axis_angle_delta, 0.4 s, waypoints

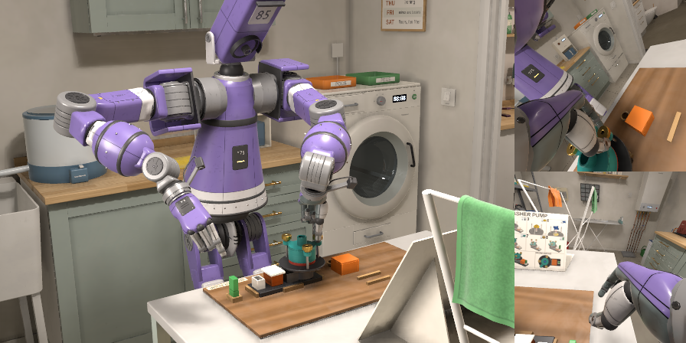R 477 -299 164, 13 45 -88, 96 -27 0, 20, tips 15 23 125, 15 71 126, 7 43 74, -10 41 65. L 434 -5 123, -1 -1 -100, 88 -47 0, 11, tips 16 -28 124, 16 -63 125, 6 -45 63, -10 -44 55. Base. Camera 1665 -889 665, -84 49 -24, 51 86 -3

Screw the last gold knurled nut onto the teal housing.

right position: 0.0 0.0 0.1; gripper: 1.9; thumb: 0.0 0.1 0.0; index: 0.0 -0.1 0.0; middle: 0.0 0.0 0.0; ring: 0.0 0.0 0.0
left position: 0.1 0.1 0.0; rotation: 0.06 -0.05 -1.00 9.0; gripper: 0.0; thumb: 0.0 -1.1 -0.3; index: 0.1 1.1 -0.3; middle: 0.0 0.0 0.0; ring: 0.0 0.0 0.0
base: 0.0 0.0 0.0
